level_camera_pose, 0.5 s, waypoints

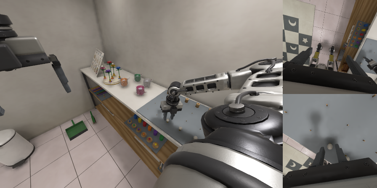R 167 454 395, 0 100 0, 99 0 13, 34. L -247 133 179, 0 100 0, 71 0 71, 110. Base. Head -45 35. Camera 504, 0 57 82, 100 0 0
R542614349500600500599500513034 L438533295500600500571500571110 B500500500 E500500

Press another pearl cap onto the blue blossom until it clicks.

R542618349500600500599500513034 E501500
